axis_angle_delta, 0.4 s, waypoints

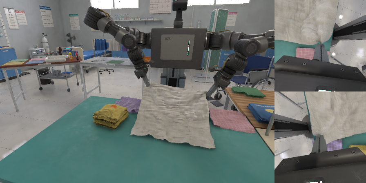R 320 -170 955, -13 36 -92, 99 -5 -16, 2. L 364 194 940, -18 -40 -90, -98 11 15, 2. Base. Camera 1242 -55 1277, -91 -18 -37, -19 98 0

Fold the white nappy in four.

right position: -2.4 0.1 0.1; rotation: 0.62 0.78 0.09 8.4; gripper: 0.0
left position: -2.6 0.2 0.0; rotation: -0.28 0.94 -0.21 7.4; gripper: 0.0
base: 0.0 0.0 0.0
